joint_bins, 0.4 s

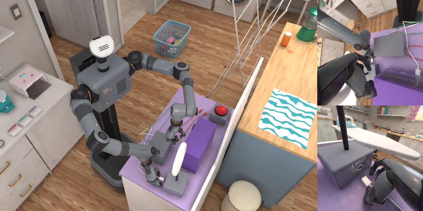R joints 85 42 -114 92 -147 56 -20, 601 -124 851, 36 32 -88, 68 -73 1, 20, tips 17 21 107, 26 72 109, 6 44 75, -13 40 67. L joints 80 45 -62 78 -89 81 103, 594 37 1117, 48 27 -84, 39 79 47, 16, tips 17 -24 107, 26 -68 109, 6 -44 75, -13 -40 67. Torso joints 725. Base. Camera 1042 -640 2421, -42 47 -78, 74 67 1

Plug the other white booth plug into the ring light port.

128 133 126 129 126 124 127 55 128 128 128 128 128 128 128 128 128 128 128 128 128 128 128 128 128 128 128 42 128 128 128 128 128 128 128 128 128 128 128 128 128 128 128 128
